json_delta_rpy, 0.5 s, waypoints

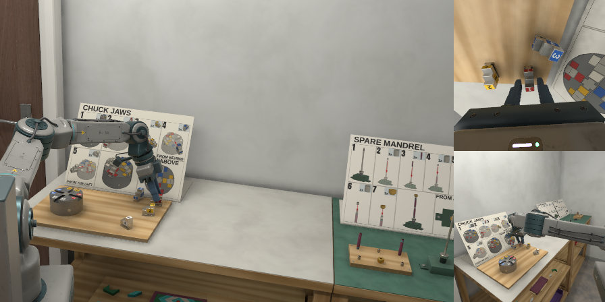R 646 -355 51, -6 -34 -94, 98 -18 0, 30. Camera -964 -232 799, 92 -20 -34, -18 -98 7

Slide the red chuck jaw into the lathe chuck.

{"arm": {"position": {"x": 0.1, "y": 0.0, "z": -8.1}}}
